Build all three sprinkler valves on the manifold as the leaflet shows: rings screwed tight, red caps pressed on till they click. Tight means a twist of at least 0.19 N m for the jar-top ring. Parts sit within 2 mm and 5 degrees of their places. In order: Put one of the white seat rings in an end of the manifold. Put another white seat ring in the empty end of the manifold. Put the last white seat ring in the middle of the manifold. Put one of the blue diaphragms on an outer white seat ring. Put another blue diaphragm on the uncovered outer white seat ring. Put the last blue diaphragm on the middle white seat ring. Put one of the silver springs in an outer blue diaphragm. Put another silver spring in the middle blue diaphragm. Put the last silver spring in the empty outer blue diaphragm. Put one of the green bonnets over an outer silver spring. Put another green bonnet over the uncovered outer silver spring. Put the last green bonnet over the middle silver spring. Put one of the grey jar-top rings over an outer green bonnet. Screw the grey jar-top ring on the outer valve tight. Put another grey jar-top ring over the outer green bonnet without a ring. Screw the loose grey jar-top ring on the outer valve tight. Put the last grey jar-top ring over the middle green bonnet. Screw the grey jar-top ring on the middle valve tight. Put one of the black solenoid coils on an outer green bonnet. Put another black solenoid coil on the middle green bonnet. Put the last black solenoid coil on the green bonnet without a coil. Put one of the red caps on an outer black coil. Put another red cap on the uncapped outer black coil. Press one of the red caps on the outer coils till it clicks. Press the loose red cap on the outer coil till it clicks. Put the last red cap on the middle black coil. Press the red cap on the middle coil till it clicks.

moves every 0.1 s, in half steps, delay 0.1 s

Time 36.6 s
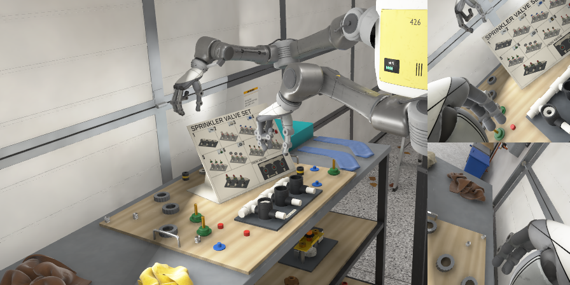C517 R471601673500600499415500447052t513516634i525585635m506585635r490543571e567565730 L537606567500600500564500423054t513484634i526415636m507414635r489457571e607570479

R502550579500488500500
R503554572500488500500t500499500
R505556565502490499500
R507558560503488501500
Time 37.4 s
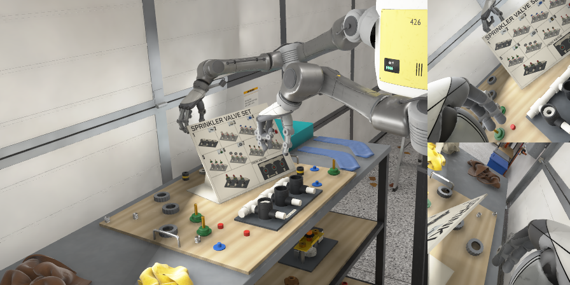C517 R472627702500600499426500432056t513515634i525587636m506587635r490543571e576569733 L537606567500600500564500423054t513484634i526415636m507414635r489457571e607570479

R513578549500486500500
R512580545501486502500
R512584540503488501500
R513582536503488501500
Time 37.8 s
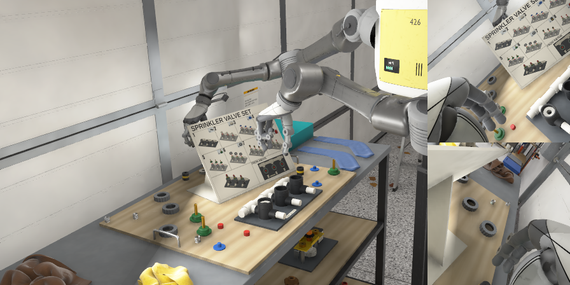C517 R474645712500600499434499425056t513515634i525587636m506587635r490543571e575576730 L537606567500600500564500423054t513484634i526415636m507414635r489457571e607570479

R514580533502490499500
R512574525500492500500
R510566520502494499500
R506548510503494501500
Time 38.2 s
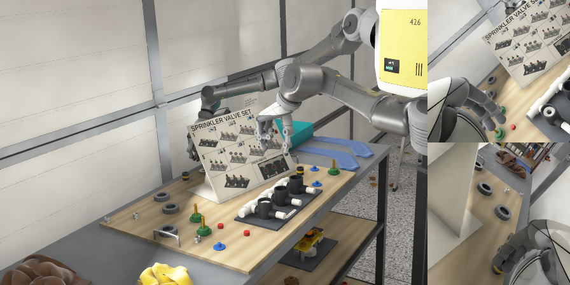C517 R476662719500600499439499421056t513515634i525587636m506587635r490543571e570583722 L537606567500600500564500423054t513484634i526415636m507414635r489457571e607570479

R504530505
R504512500
R504500500
hold
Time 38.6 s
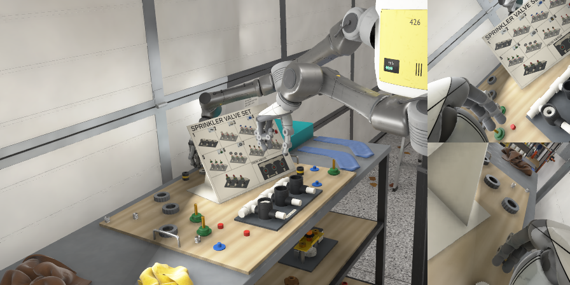C517 R477668720500600500441500420056t513515634i525587636m506587635r490543571e566585717 L536606567500600500564500423054t513484634i526415636m507414635r489457571e607570479

hold
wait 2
R503496497
R505494496
hold
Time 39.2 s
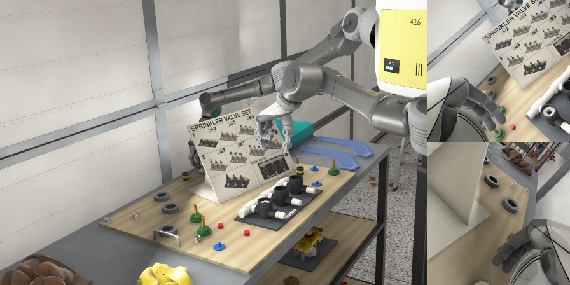C517 R477668720500600500441500420056t513515634i525587636m506587635r490543571e566585717 L537606567500600500564500423054t513484634i526415636m507414635r489457571e607570479

hold
hold
R500508500t500502500i500498500m500498500
R500520500t501505500i500495500m500495500
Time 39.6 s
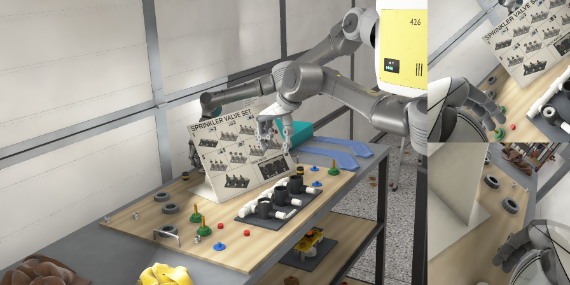C517 R477668720500600500440500420056t513515634i525587636m506587635r490543571e567585717 L537606567500600500564500423054t513484634i526415636m507414635r489457571e607570479

R502530499i500495500
R504530498t501505500i500495500m500495500
R504524498t501504500i500494500m500495500
R506514498t501504500i500494500m500495500
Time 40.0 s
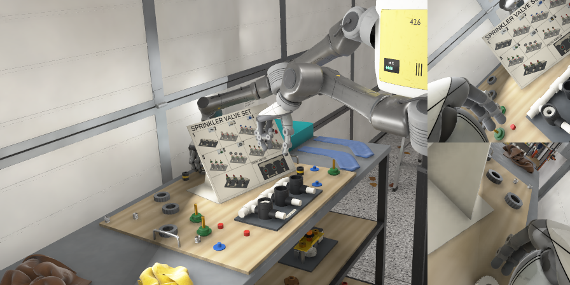C517 R476674720500600500440500420046t513520634i525582636m506582635r490543571e561586711 L536606567500600500564500423054t513484634i526415636m507414635r489457571e607570479

R506504498t501504500i500494500m500495500
Rt501504500i500494500m500495500
Rt501504500i500494500m500495500
Rt500499500i500499500m501495500
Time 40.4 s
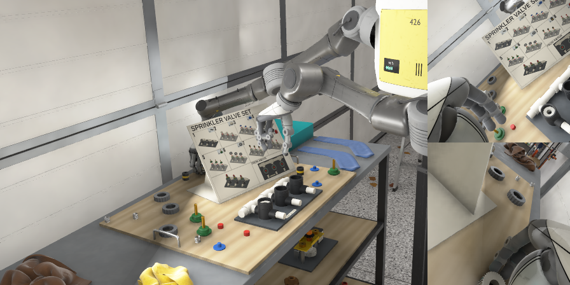C517 R476676721500600500441500420034t514524634i525574636m506576635r490543571e557585707 L537606567500600500564500423054t513484634i526415636m507414635r489457571e607570479

Rt500499500m501495500
Rt500503499i500496499m500500499
Rt501510499i500494499m500499499r500500499
Rr500500497
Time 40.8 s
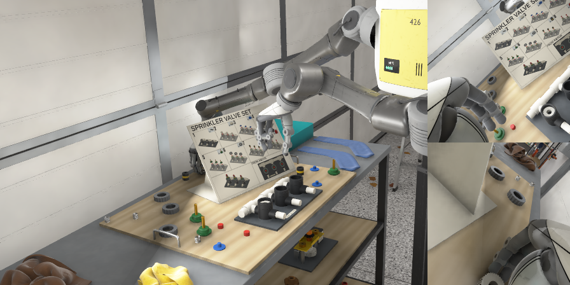C517 R476676721500600500441500420033t514523634i526572636m507572635r490543571e557585707 L537606567500600500564500423054t513484634i526415636m507414635r489457571e607570479

Rt501509499r500500497
R505492496t501509498i499494498m500497499r500500497
R505482496t501509498r500500497
R507466495t501509498r500500497
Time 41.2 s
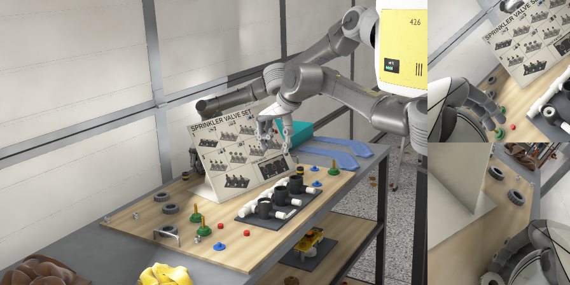C517 R476676720500600500441500420031t514525634i526572636m507573635r490543568e557585707 L537606567500600500564500423054t513484634i526415636m507414635r489457571e607570479

R510440494500498500500t501509498r500500497
R515416489498496501500t501510498i498493499m499496499r500501497
R517398484498494501500t501512498r500501497
R520390479498492501500i499492499r500501497e540456561
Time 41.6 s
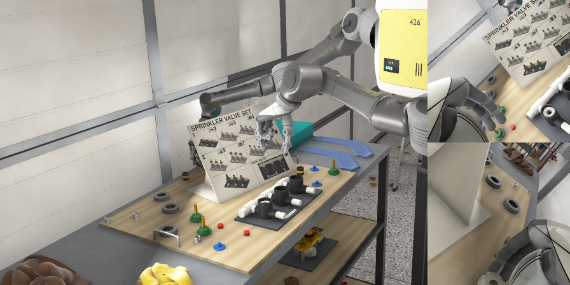C517 R477665719500600500442500419031t514525634i526572636m507572635r490544564e568585719 L537606567500600500564500423054t513484634i526415636m507414635r489457571e607570479

R519390477498492501500i499492498
R521394478497492499500r499501499
R521400478497492499500
R521404476497492499500r500502499
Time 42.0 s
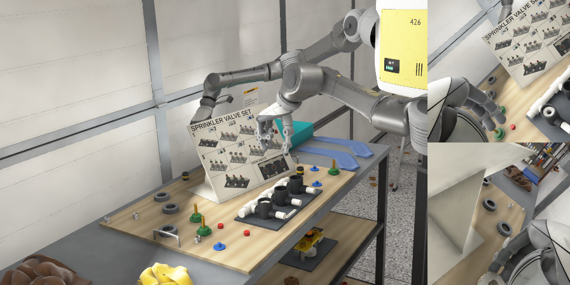C517 R481644715500600501446500416030t514526634i526572636m506572635r489545561e577575731 L537606567500600500564500423054t513484634i526415636m507414635r489457571e607570479

R522408476499492498500
R524410475499490498500
R524416475498490501500
R524424475498490501500
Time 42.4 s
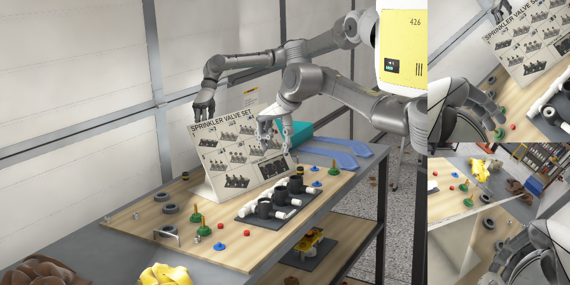C517 R485625710500600501451501413030t514526634i526572636m506572635r489547560e582566738 L537606567500600500564500423054t513484634i526415636m507414635r489457571e607570479

R524432473497490499500e503464512
R525436472499490498500e500462511
R527440472499490498500
R529446471499490498500
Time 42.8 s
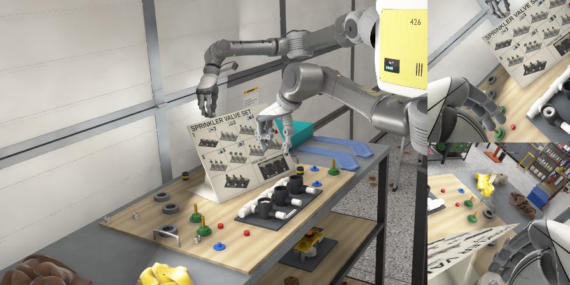C517 R490611704500600501458500409030t514526634i526572636m506572635r489547560e584557742 L537606567500600500564500423054t513484634i526415636m507414635r489457571e607570479

R530452468498490501500
R531456466498490501500
R533464465499490498500
R535474464499492498500
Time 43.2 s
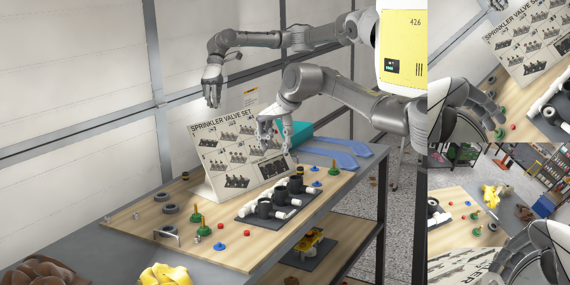C517 R495601698499600500464500407030t514526634i526572636m506572635r489547560e587552744 L537606567500600500564500423054t513484634i526415636m507414635r489457571e607570479

R537484463499492498500
R537490463498490501500
R537498463500490500500
R539504463500490500500
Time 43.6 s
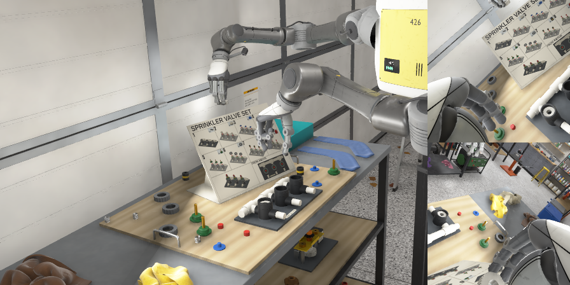C517 R502597691500600500471500404030t514526634i526572636m506572635r489547560e589551745 L537606567500600500564500423054t513484634i526415636m507414635r489457571e607570479

R539512463499490498500
R541520462497488499500e507508501
R541528464500488500500
R541532464500488500500
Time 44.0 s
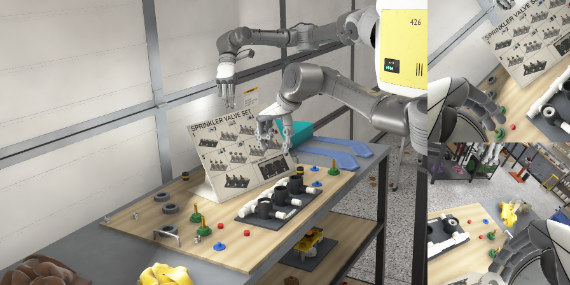C517 R509599684500600500477500403030t514526634i526572636m506572635r489547560e591553746 L537606567500600500564500423054t513484634i526415636m507414635r489457571e607570479

R542540461500486500500
R546548460498484501500
R553562455498480501500
R558572452500476500500
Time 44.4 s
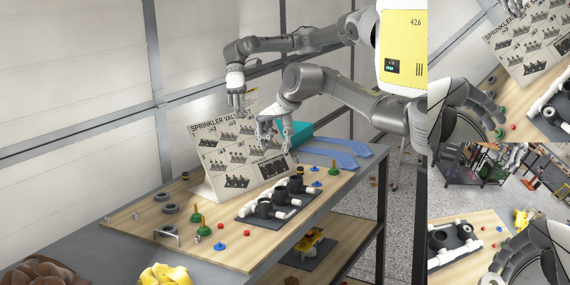C517 R517607676500600501486501401030t514526634i526572636m506572635r489547560e593556745 L537606567500600500564500423054t513484634i526415636m507414635r489457571e607570479

R559578450500476500500
R560580452500476500500
R563582453500474500500
R563580453498472501500
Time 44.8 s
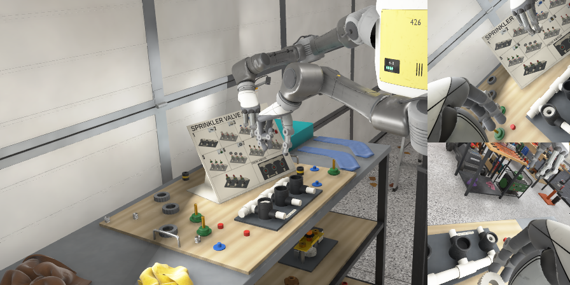C517 R530626665500600501505501400030t514526634i526572636m506572635r489547560e594565743 L537606567500600500564500423054t513484634i526415636m507414635r489457571e607570479

R564576455498474501500
R561570460500478500500
R558558463500480500500t501512497i499491497m501498499
R555548465500482500500t501512497
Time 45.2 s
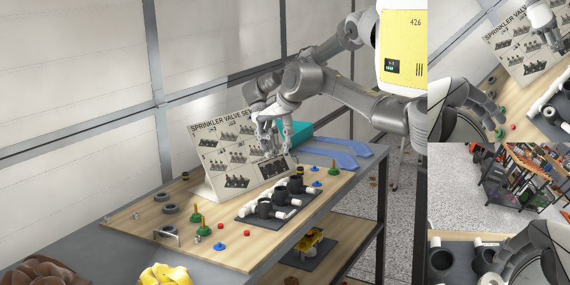C517 R542642656500600500523500403030t514526634i526572636m506572635r489547560e595576739 L537606567500600500564500423054t513484634i526415636m507414635r489457571e607570479

R552536468500486500500t501512497
R545526473500488500500t501512498i498491498
R528514484t501511498
hold
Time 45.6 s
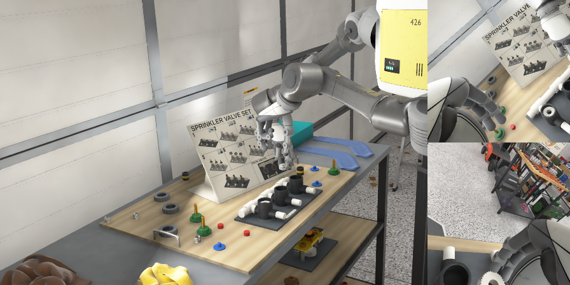C517 R552651649500600500534500406030t514526634i526572636m507572635r489547560e596582736 L537606567500600500564500423054t513484634i526415636m507414635r489457571e607570480

R504498500
hold
R506498498
R520502490500496500500
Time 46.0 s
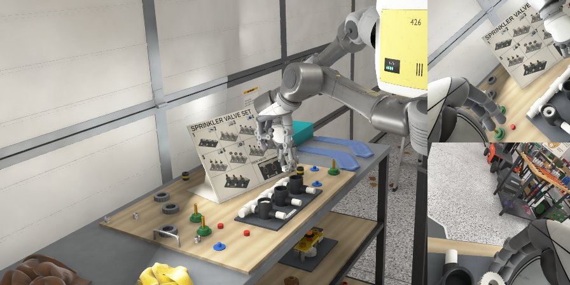C517 R554652649500600500535500406030t514526634i526572636m507572635r489547560e597583736 L537606567500600500564500423054t513484634i526415636m507414635r489457571e607570480

R536506483498492501500
R538504482498492501500
R533502485
R518498491500498500500
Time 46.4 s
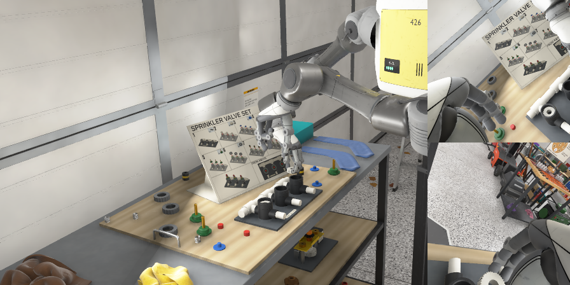C517 R559653646500600499539500408030t514526634i526572636m507572635r489547560e598584736 L537606567500600500564500423054t513484634i526415636m507414635r489457571e607570480

hold
R502498499
hold
hold
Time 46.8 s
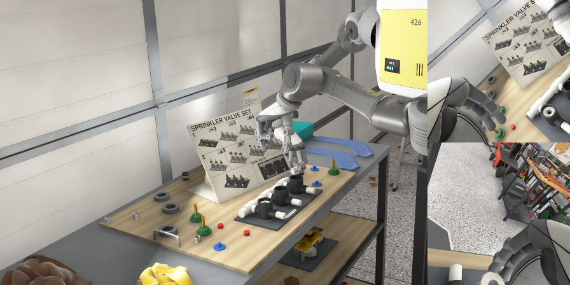C517 R561653645500600499540499408030t514526634i526572636m507572635r489547560e599585736 L537606567500600500564500423054t513484634i526415636m507414635r489457571e607570480

hold
hold
R502500499
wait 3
R506502510
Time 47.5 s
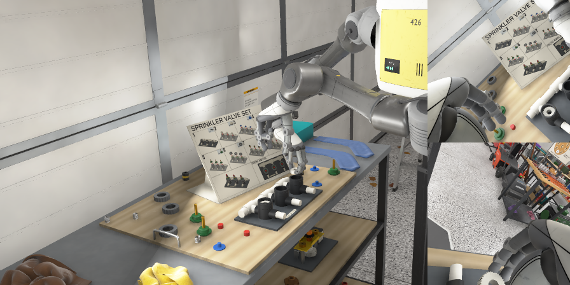C517 R561653645500600499540499408030t514526634i526572636m507572635r489547560e599585735 L537606567500600500564500423054t513484634i526415636m507414635r489457571e607570480

R508508520
R506512526
R506516526e515498505
R506518519502500499500
